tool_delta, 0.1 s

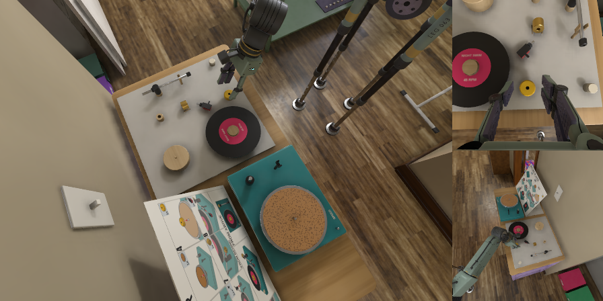R -13 622 400, -38 91 -17, -42 0 91, 53. Base. Camera 683, -4 96 29, 100 4 0

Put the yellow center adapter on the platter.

R498499509500490500499
